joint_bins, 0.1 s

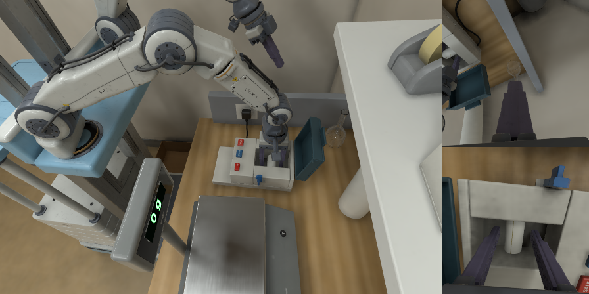R joints -14 64 79 0 38 -76, 782 -61 56, 0 0 -100, -100 0 0, 50. L joints -5 21 113 0 15 -17, 785 140 296, 50 -5 -87, 33 93 14, 0. Torso joints 893. Camera 764 -500 729, -19 58 -79, 98 16 -12

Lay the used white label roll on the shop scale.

128 128 128 128 128 128 158 128 128 128 128 128 128 0 128
